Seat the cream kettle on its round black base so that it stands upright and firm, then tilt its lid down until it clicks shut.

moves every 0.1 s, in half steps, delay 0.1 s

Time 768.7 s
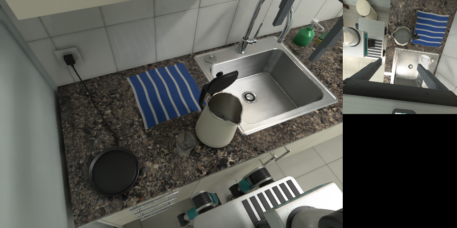C558 R577582357500600500464500593128e597535274

hold
R496518501505494503500
R490544500511484508500
R479578507519472515500
R469606519523462521500
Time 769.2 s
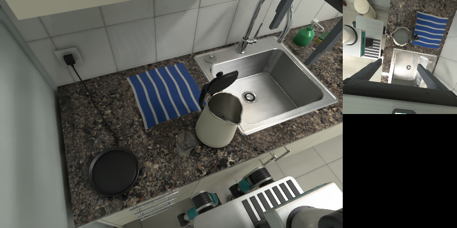C558 R576586357497600504459495591128e597535272

R461622534524456523500
R455628547524454523492
R450626558521454521500
R448624567519454517486
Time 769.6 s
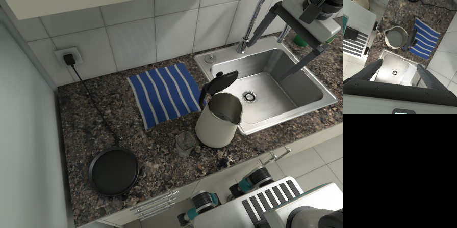C558 R569607363481597514438477575120e600533266

R446620571516452512500
R443618574513450506490
R436614573510446500500
R432614571509442495491
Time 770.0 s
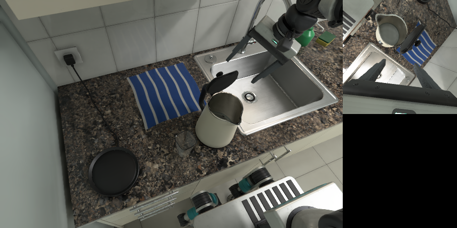C558 R559628375471594515421467552101e596536278

R425608564506436487500
R422602557503432481490e455574618
R420588545498428474500
R422574532495428470494
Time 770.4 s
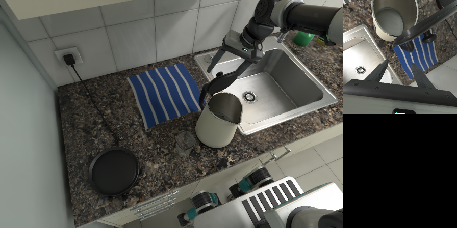C558 R547646385474596506405474517082e589547299

R426552521491430469500
R429536515489432467500
R439520509485440470500
R446510506486450474500e445610561
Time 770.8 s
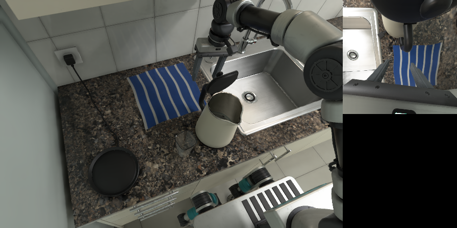C558 R534655389494600493403492476076e577563315

R466502503489466481500e473586549
R484498504e492550529
hold
hold
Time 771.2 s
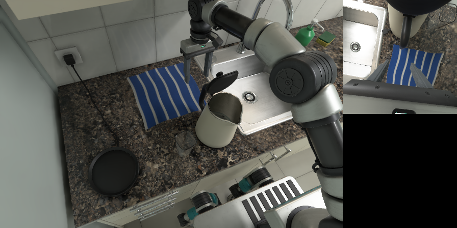C558 R528656390506599487409500458076e570579324

hold
R500500498500500500500
R506508485496500499500
R512516470491500495500
R521524452485500492500
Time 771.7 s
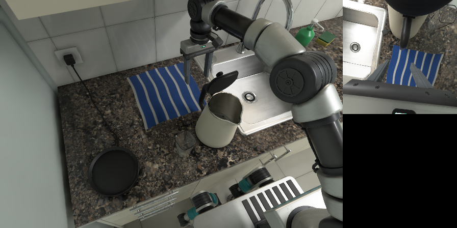C558 R529657389506599486409500458076e570579324

R527530437478500491492
R531534428474500490500
R533534424472500488479
R531530428472498488500
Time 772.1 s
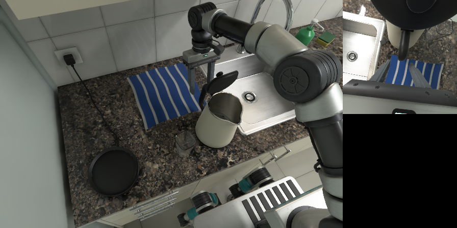C558 R533662378512596474409500458058e571578323

R529524437474498488491
R525518450480500491500
R518514461485500492496
R514510472
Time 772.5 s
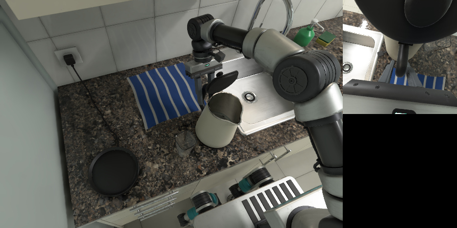C558 R538666367518590461410500457036e571578324

R509508478493500497494
R506504487
R503502491
hold
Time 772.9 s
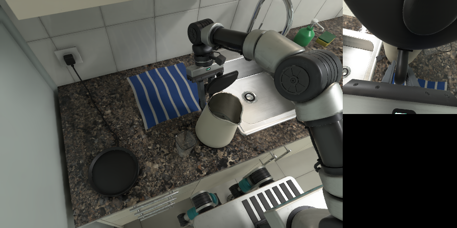C558 R540667364520588458410500457030e572578324

hold
hold
R502500498500500500470
hold
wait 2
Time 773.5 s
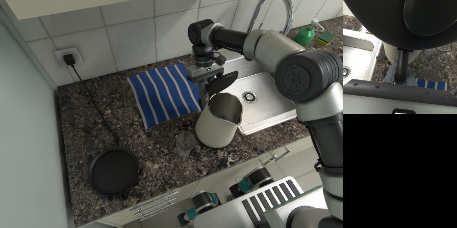C558 R540667364520589458410500457023e572577324

R500498500
R500490500
R500480500
R500464500
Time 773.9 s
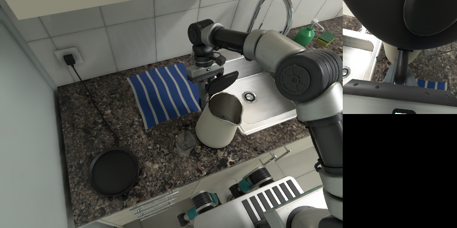C558 R540667364520589458410500457024e572577324

R500452500
R501448496
R500452498491500495500
R500466498
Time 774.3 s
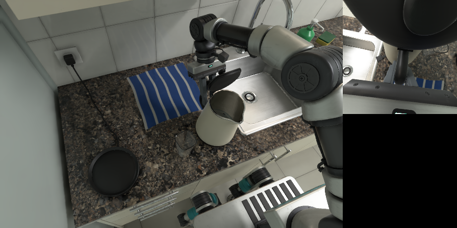C558 R540662364519590460410500457024e573574322

hold
hold
R504492497491500497500
hold
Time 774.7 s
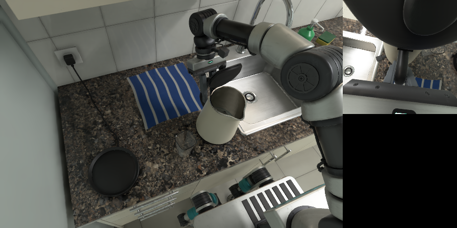C558 R539659364519589459410500457024e573573322

R502492498491500495500
hold
hold
hold
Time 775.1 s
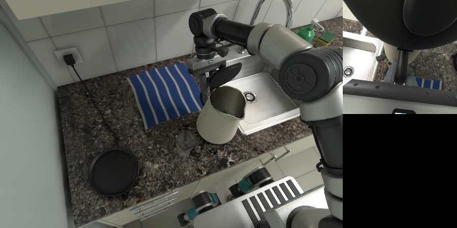C558 R540659364520589458410500457024e572575322

hold
R501492496491500497500
R510488488491504497500
R527478476493510497500
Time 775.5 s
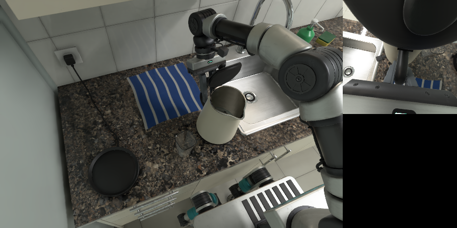C558 R540659364520589458410500457024e572575322

R544464455493518497500
R559446434493524497500
R558434416491532495500
R552422405493536495500
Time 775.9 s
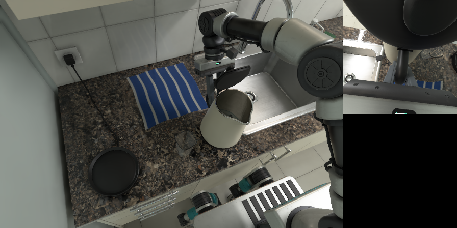C558 R546655358515589456406500466024e579565317

R533416398491540495500
R510412395491542495500
R482414398491544497500
R455420404493544497500
